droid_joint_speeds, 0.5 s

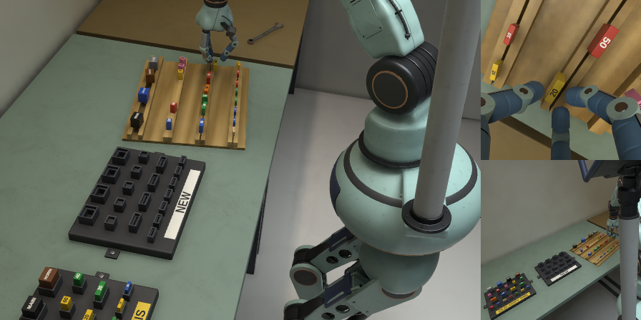R joints 33 32 96 6 46 -47, 425 -288 62, 0 0 -100, 99 16 0, 20, tips 0 -26 146, 12 7 147, -12 7 147. Torso joints 273. Base. Camera 150 1034 864, 10 -75 -65, -98 -19 7

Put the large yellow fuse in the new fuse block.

[-0.01, 0.05, 0.01, 0.01, -0.06, 0.00, 0.86, 0.000, 0.000, 0.000, 0.000, 0.000, 0.000, 0.000, 0.000, 0.000, 0.000, 0.000, 0.000, 0.000]
